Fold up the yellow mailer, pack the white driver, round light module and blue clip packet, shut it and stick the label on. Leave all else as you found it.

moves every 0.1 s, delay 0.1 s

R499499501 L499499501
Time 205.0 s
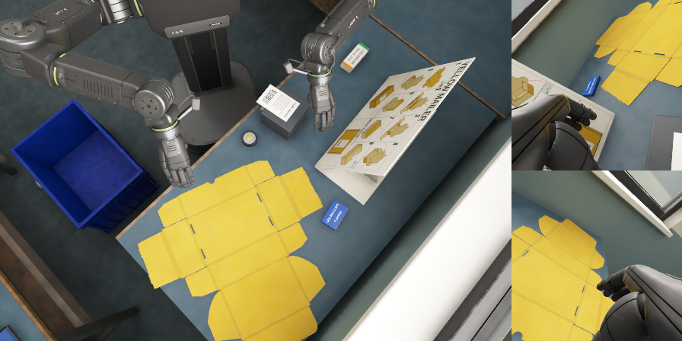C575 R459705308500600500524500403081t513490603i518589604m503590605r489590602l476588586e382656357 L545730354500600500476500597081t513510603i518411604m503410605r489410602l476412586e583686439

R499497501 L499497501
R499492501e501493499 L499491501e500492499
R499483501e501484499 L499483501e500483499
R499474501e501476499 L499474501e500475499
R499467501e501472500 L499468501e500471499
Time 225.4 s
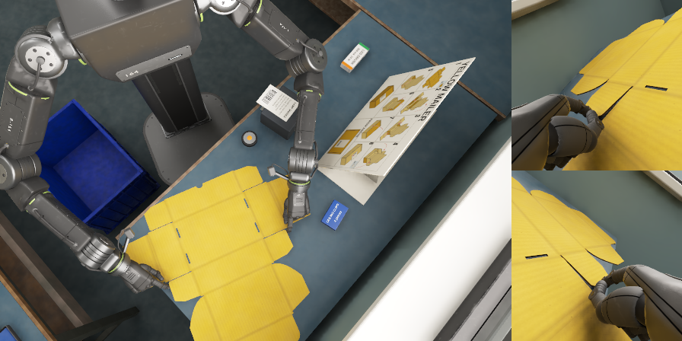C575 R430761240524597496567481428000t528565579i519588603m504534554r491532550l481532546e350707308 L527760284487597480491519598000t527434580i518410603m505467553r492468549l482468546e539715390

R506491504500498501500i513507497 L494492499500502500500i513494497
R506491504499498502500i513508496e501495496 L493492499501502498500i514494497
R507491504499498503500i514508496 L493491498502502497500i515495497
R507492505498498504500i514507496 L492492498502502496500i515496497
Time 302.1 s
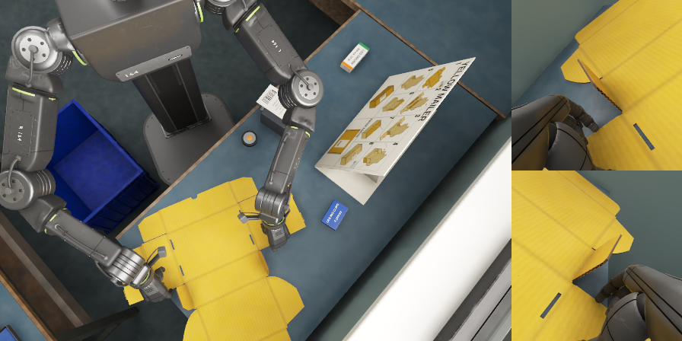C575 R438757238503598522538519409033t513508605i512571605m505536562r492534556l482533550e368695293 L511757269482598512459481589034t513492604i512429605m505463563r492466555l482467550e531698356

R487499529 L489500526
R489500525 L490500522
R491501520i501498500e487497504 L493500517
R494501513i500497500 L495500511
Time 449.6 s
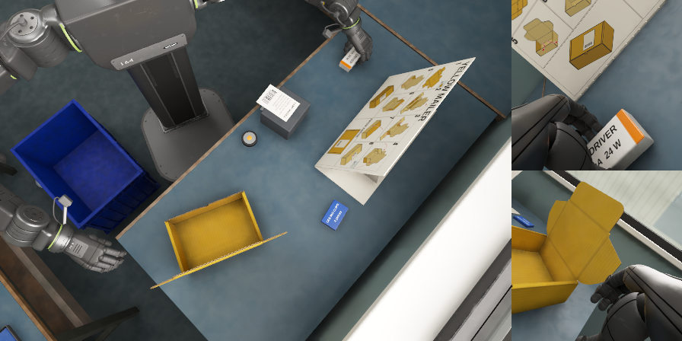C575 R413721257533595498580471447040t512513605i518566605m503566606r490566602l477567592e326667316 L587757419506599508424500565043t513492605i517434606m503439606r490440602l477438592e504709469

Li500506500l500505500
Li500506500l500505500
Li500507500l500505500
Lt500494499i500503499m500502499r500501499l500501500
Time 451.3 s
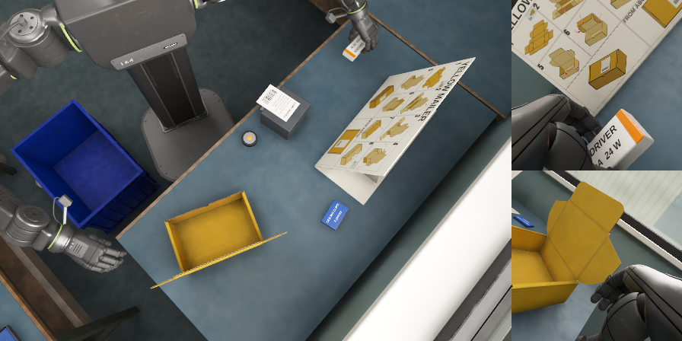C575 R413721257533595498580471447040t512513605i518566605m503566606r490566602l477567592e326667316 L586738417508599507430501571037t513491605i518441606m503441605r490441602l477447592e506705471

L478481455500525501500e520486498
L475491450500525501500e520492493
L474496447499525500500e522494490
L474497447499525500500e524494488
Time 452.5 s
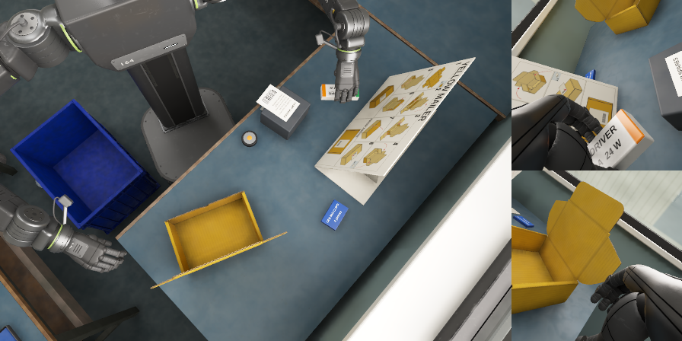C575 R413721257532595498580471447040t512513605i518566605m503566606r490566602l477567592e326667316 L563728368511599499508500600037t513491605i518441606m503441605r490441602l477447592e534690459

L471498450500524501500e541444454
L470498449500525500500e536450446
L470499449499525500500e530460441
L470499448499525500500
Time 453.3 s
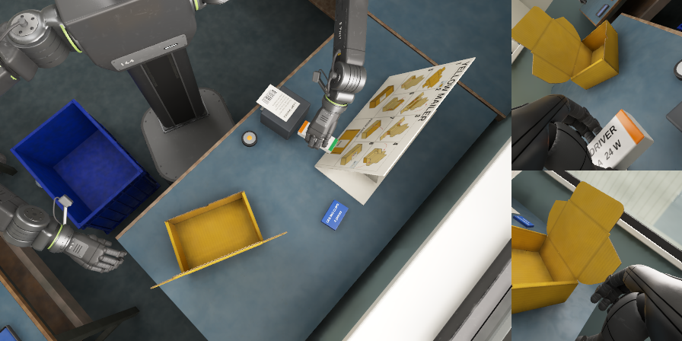C575 R413721257532595498580471447040t512513605i518566605m503566606r490566602l477567592e326667317 L544728333509599495560499580037t513491605i517441606m503441605r489441602l477447592e554661424

L470498449499525501500e499500433
L470498449499524500500e494500432
L470498449499524500500
L469498449499522500500
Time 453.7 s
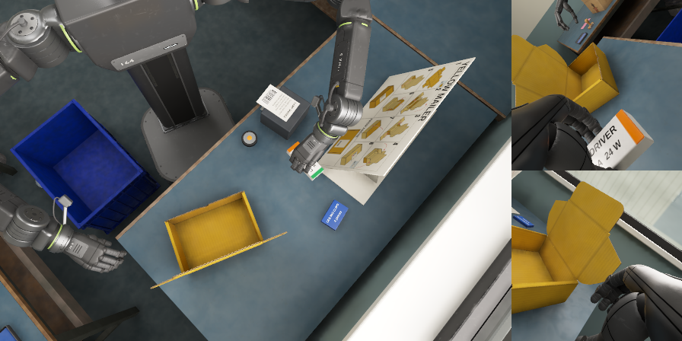C575 R413721257532595498580471447040t512513605i518566605m503566606r490566602l477567592e326667317 L534727316506600492581500559037t513491605i517441606m503441605r489441602l477447592e554661402

L466498449499518500500
L460498450499512500500
L453498452
L446499457
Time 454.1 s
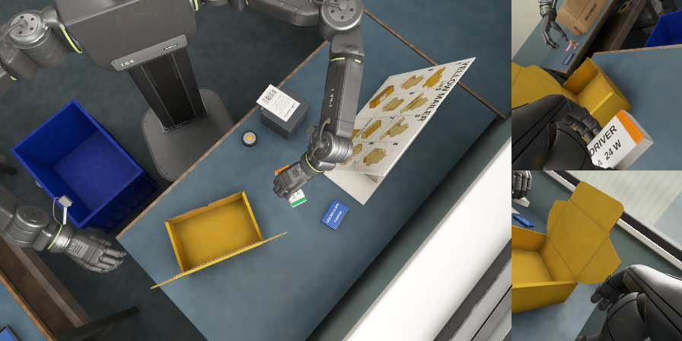C575 R413721257533595498580471447040t512513605i518566605m503566606r490566602l477567592e326667317 L522727299504600491592500539037t513491605i517441606m503441605r489441602l477447592e548662380

L441499462
L438499466
L438499468
L437499468t499480497m501507497
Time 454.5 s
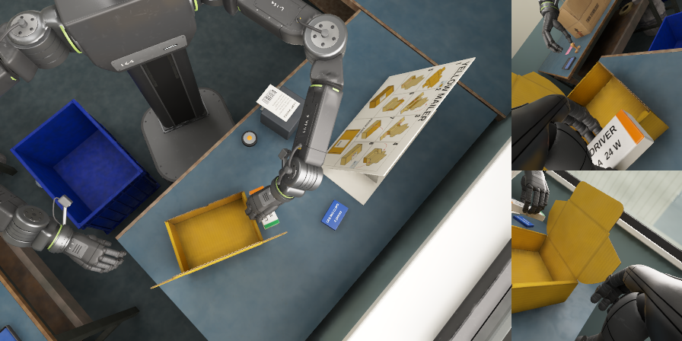C575 R413721257533595498580471447040t512513605i518566605m503566606r490566602l477567592e326667317 L503727285504600491593500537037t513491605i517441606m503441605r489441602l477447592e539663364

L437499469
L437501469
L438504469
L445516472499500500500
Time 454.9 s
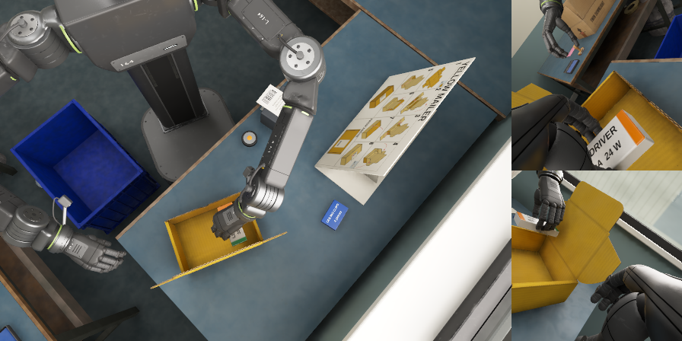C575 R413721257533595498580471447040t512513605i518566605m503566606r490566602l477567592e326667317 L482727274504600491593500537037t512491605i517442605m504441605r489441602l477447592e526663351

L456533478
L472551486
L486562494
L496561499
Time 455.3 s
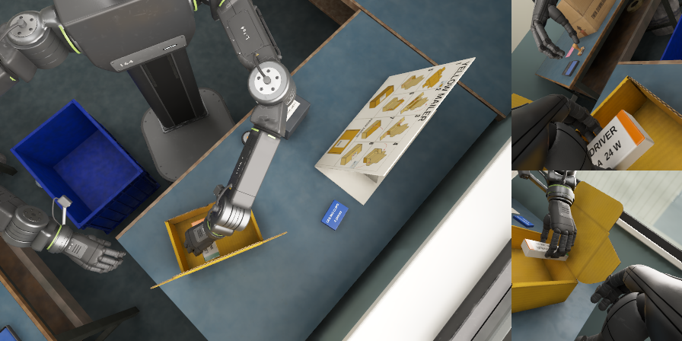C575 R413721257533594498580471447040t512513605i518566605m503566606r490566602l477567592e326667317 L465736265504600491593500537037t512491605i517442605m504441605r489441602l477447592e510671342

L501550502
L502533502
hold
hold
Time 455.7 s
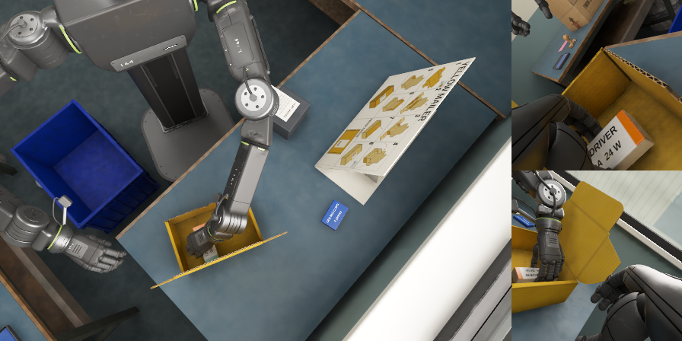C575 R413721257533595498580471447040t512513605i518566605m503566606r490566602l477567592e326667317 L464754264503600491593500537037t512491605i517442605m504441605r489441602l477447592e503683341

L501500502
Lt501480497i500511497
hold
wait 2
L502499502
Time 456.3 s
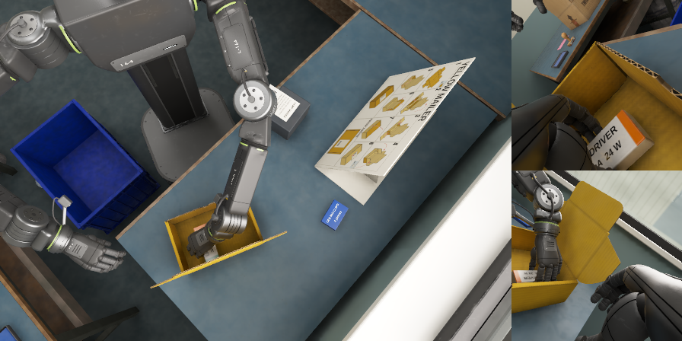C575 R413721257533594498580471447040t512513605i518566605m503566606r490566602l477567592e326667317 L464756264504599490593500537037t512491605i518442605m504441605r490441602l477447592e503684341

L502499503
L502499503
hold
hold
hold
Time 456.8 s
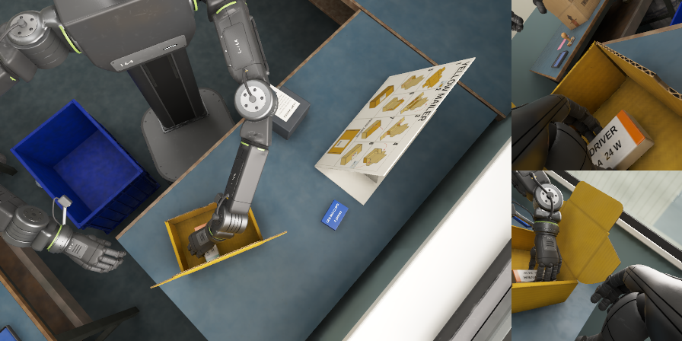C575 R413721257533594498580471447040t512513605i518566605m503566606r490566602l477567592e326667317 L465756265504599490593500537037t513491605i518442606m504441605r490441602l477447592e503684342

Lt501488499i499507499m500504499r500502500
Lt500498500i500501500m500501500r500501500
Lt500501500i500499500m500499500r500499500l500499500
Lt500501500i500498500m500498500r500498500l500498500
Lt500501500i500498500m500498500r500497500l500497500
Lt500502500i500497500m500497500r500497500l500497500
Lt500506500i500490500m500490500r500490500l500489500
Lt500509500i500485500m500485500r500486500l499480500
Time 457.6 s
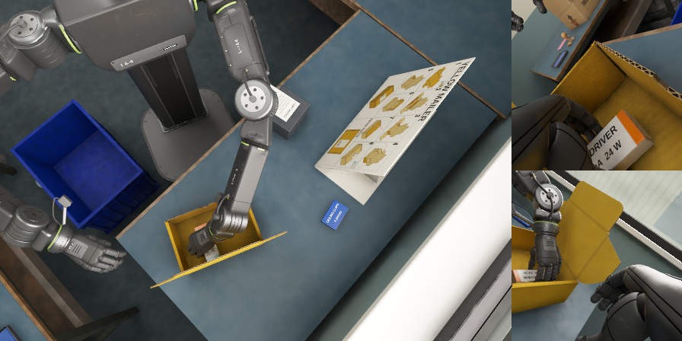C575 R413721257533594498580471447040t512513605i518566605m503566606r490566602l477567592e326667317 L465756265504599491593500537044t513494605i518438606m504438605r489438602l477443592e503684342

Lt500513500i500482500m500482500r500483500l500479498
Lt500513498i500482499m500482500r500481500l500483496
Ll501490496
Lt500502500
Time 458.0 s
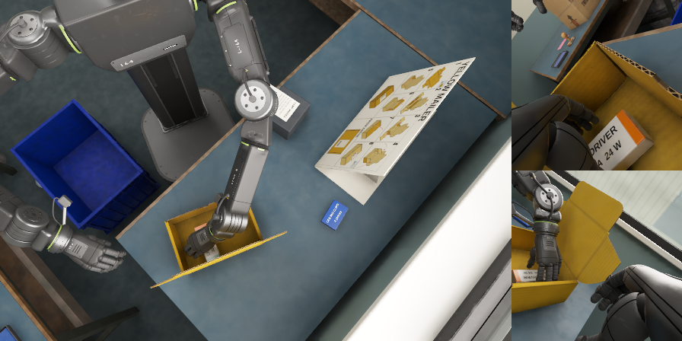C575 R413721257533594498580471447040t512513605i518566605m503566606r490566602l477567592e326667317 L465756265504599491593500537080t513509604i518415606m504417606r489416603l477420590e503684342

Ll499495497
hold
L501490502
L500469502
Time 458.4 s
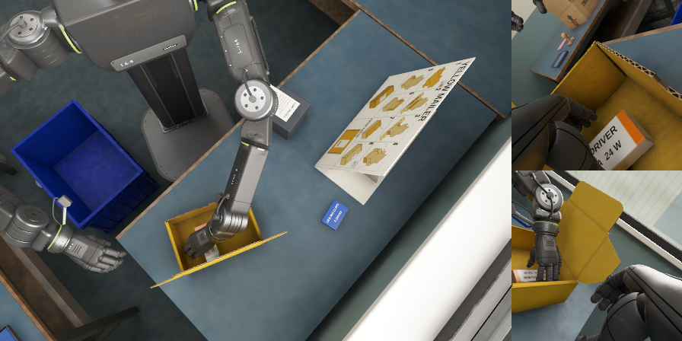C575 R413721257533594498580471447040t512513605i518566605m503566606r490566602l477567592e326667317 L465756265504599491593500537081t513509603i518413605m504413605r489412602l477416588e503684342

L501448503
L501435505
L505437513
L512450530500499500500
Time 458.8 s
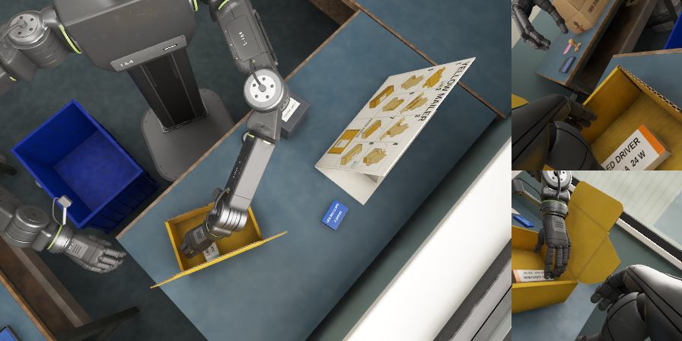C575 R413721257533594498580471447040t512513605i518566605m503566606r490566602l477567592e326667317 L465740265504599490593500537081t513509603i518413605m504413605r489412602l477416588e509674342

L518468547
L523485560501498500500
L525496566e545471538
L525502567e540476539
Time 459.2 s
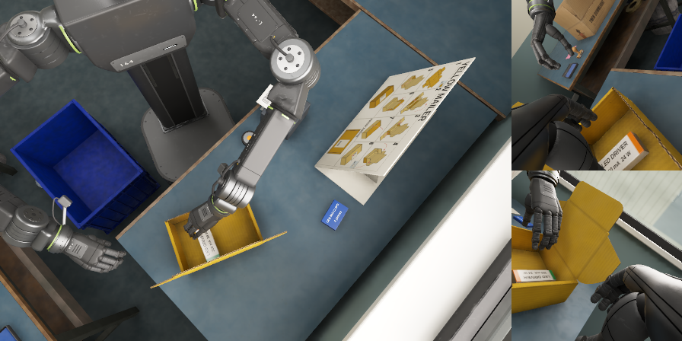C575 R413721257533594498580471447040t512513605i518566605m503566606r490566602l477567592e326667317 L471729280505599489592500539081t513509603i518413605m504413605r489412602l477416588e523660350

L525504568501499501500
L525505567501498501500
L526504568
L526504567
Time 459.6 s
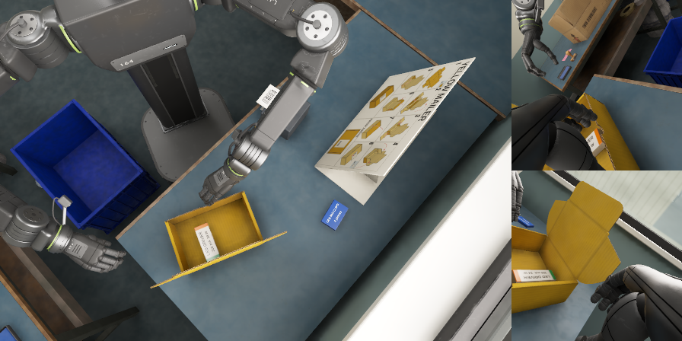C575 R413721257533594498580471447040t512513605i518566605m503566606r490566602l477567592e326667317 L479731301504599489591500541081t513509603i518413605m504413605r489412602l477416588e537651364

L526504568502499500500l500498499e529495553
L525505567e531508561
L524507567502498500500e531523570
L524510566501498500500e528536579
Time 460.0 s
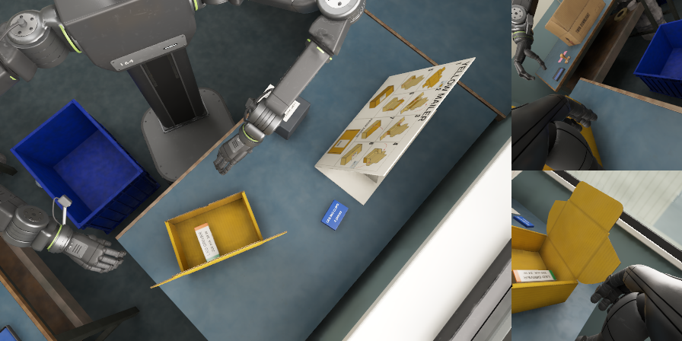C575 R413721257533594498580471447040t512513605i518566605m503566606r490566602l477567592e326667317 L488732324504599490591500542081t513509603i518413605m504413605r489412602l477414587e547648381

L524519561e520544577
Re502500499 L522534550e511545561
L518541537e503538541
L511532521
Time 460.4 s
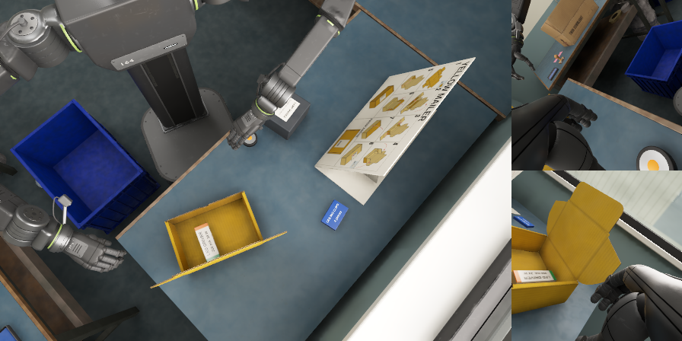C575 R413721258533594497580471447040t512513605i518566605m503566606r490566602l477567592e326667317 L496739343504599490590501544081t513509603i518413605m504413605r489412602l477414587e555661407

hold
hold
hold
hold
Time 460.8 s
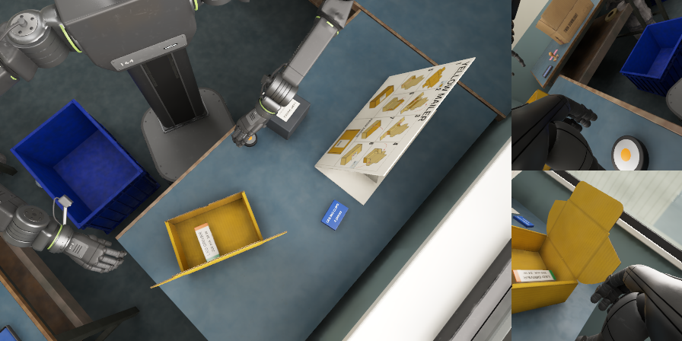C575 R413721257533595498580471447040t512513605i518566605m503566606r490566602l477567592e326667317 L498745346504599491590500543081t513509603i518413605m504413605r489412602l477414587e555667412

hold
hold
L499500500
hold
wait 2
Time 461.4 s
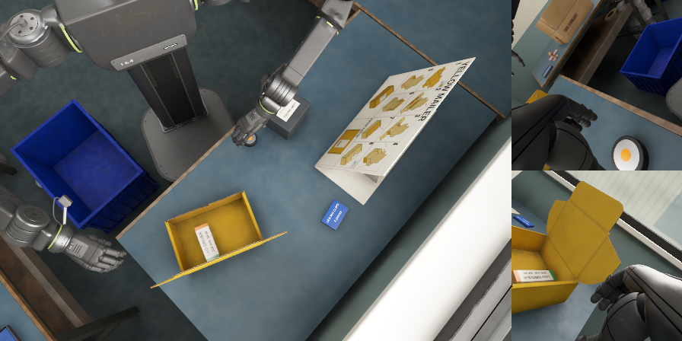C575 R413721257533595498580471447040t512513605i518566605m503566606r490566602l477567592e326667317 L498745346504599491590500543081t513509603i518413605m504413605r489412602l477414587e555667412

L498516502t500498501i500502501m500501500r500501500l500501501e500509496
L498531504t500495501i500505501m500505500r500505500l500504502e499516491
L498537504e499518489
L499530502t500495500i500504500m500505500r500505500l500502501e498517490
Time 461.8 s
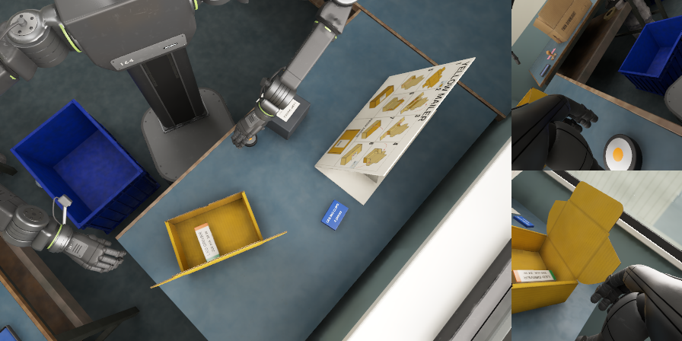C575 R413721257533595498580471447040t512513605i518566605m503566606r490566602l477567592e326666317 L497751346504600491590500543077t513506605i518416606m504416605r489415602l477416588e555669410

L499518501t500496500i500503500m500505500r500505500l500501501e499512496
Lt500496500i500503500m500505500r500505500e499507498
Lt500496500i500503500m500505500r500505500l500502501
Lt500496500i500503500m500505500r500505500l500504502
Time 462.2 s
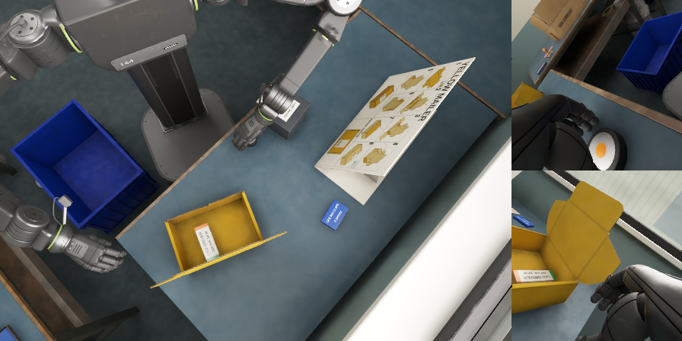C575 R413721257533595498580471447040t512513605i518566605m503566606r490566602l477567592e326667317 L497758346504600491590500543067t513501605i517420606m504422605r489421602l477418589e555674408

Lt500496500i500503500m499505500r500505500l500505502
Lt500496500i500503500m499505500r500505500
Lt500496500m500505500r500505500l500504501
Lt500496500i500503500m500505500r500505500l500506501
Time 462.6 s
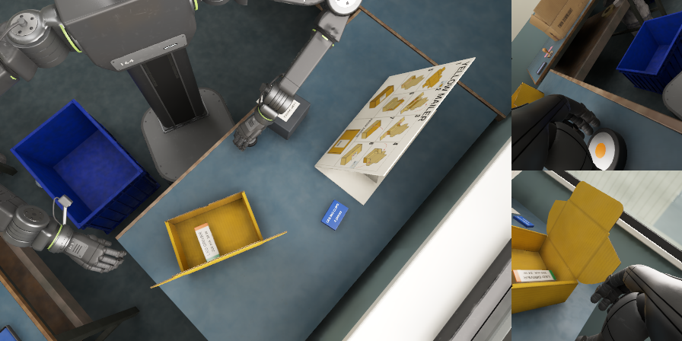C575 R413721257533595498580471447040t512513605i518566605m503566606r490566602l477567592e326667317 L497758346504599491590500543057t513496605i517424606m503428605r490427602l477423591e555674408

Lt500496500m500505500r500505500l500506500
Lt500496500i500503500m500505500r500505500l500505500
Lt500496500i500503500m500505500r500505500l500505500
Lt500501500m500500499r500505500l500506500
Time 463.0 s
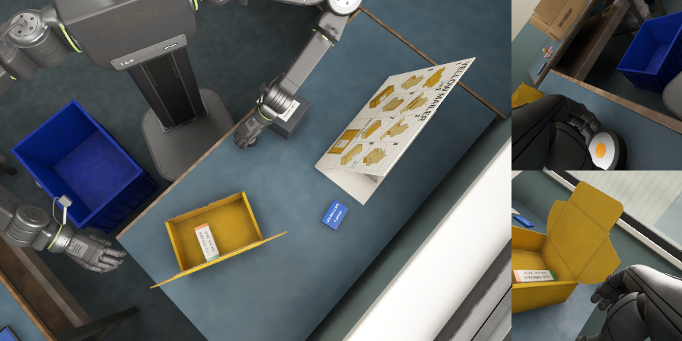C575 R413721257533595498580471447040t512513605i518566605m503566606r490566602l477567592e326667317 L497758346504599491590500543050t513492605i517427606m503433605r490433602l477430592e555674408

Li500503500r500505500
Li500503500r500505500l500505500
Li500503500r500505500l500505500
Li500504500m500500501r500505500l500505500
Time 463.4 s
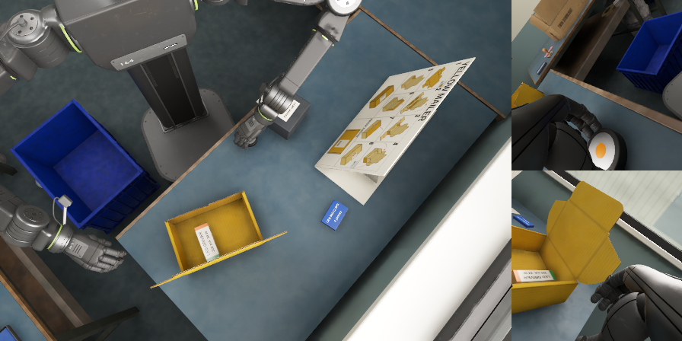C575 R413721257533595498580471447040t512513605i518566605m503566606r490566602l477567592e326667317 L497758346504599491590500543050t513493605i517431606m503432605r490439602l477437592e555674408

Li500504500r500505500l500505500
Li500505500r500505500l500505500
Li500506500r500501500l500505500
Li500501500r500497500l500502500
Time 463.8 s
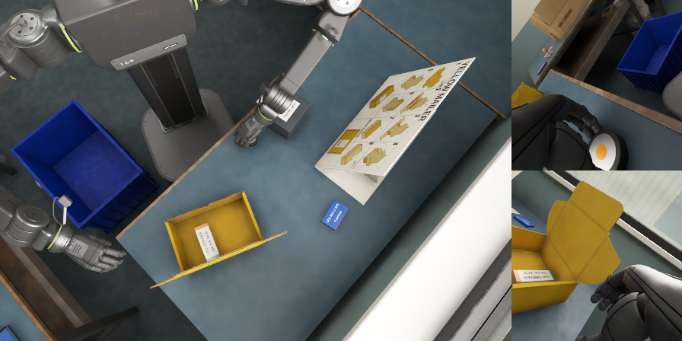C575 R413721257533595498580471447040t512513605i518566605m503566606r490566602l477567592e326667317 L497758346504599491590500543049t513495605i517435606m503432606r489444603l477443592e555674408

Lt500491500i500503499m500502499r500495500l500494500
Lt501483499i500506499m500504499
Lt501479498i500510498m500505499
Lt501482498i500512498r500501499
